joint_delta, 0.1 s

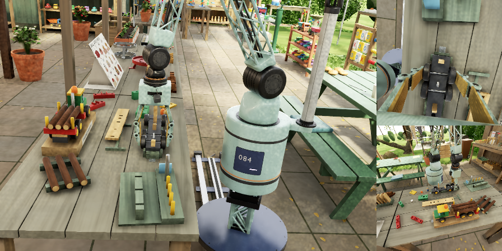R joints 49 28 140 0 13 -71, 350 -367 50, 0 1 -100, 37 -93 -1, 99. Torso joints 34. Base. Camera 1509 122 667, -88 -26 -40, -32 95 7

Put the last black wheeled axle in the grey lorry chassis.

R500500500500500500512 B500500500
